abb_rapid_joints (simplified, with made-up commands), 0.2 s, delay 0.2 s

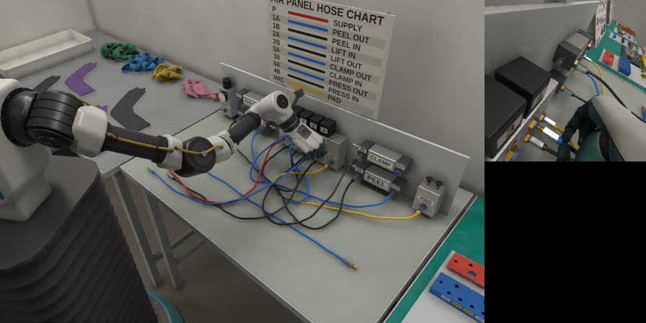R joints 32 41 53 -4 -82 101, 437 -707 77, 21 -11 -97, -46 -89 0, 0, tips 18 36 107, 19 51 108, 6 45 62, -10 43 56, -22 42 51. Torso joints 359. Base. Camera -546 -737 854, 75 21 -63, 21 -98 -7
MoveAbsJ [32.2,41.4,52.9,-3.8,-81.7,101.5], v10, fine, tool0;
g_MoveTo 0.0;
Set_thumb [17.7,35.7,106.6];
Set_index [19.1,51.2,108.4];
Set_middle [6.2,44.9,62.4];
Set_ring [-9.8,43.2,55.9];
Set_little [-22.4,42.3,50.8];
Set_torso [358.6];
Set_base [0.0,0.0,0.0];

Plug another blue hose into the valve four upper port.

MoveAbsJ [33.2,41.0,51.6,-4.5,-81.1,101.2], v30, fine, tool0;
Set_thumb [19.7,52.7,96.6];
Set_index [23.1,35.2,96.5];
Set_middle [6.2,44.9,62.5];
Set_ring [-10.1,43.7,55.6];
Set_little [-21.6,42.2,50.2];
Set_base [-0.1,0.0,0.0];
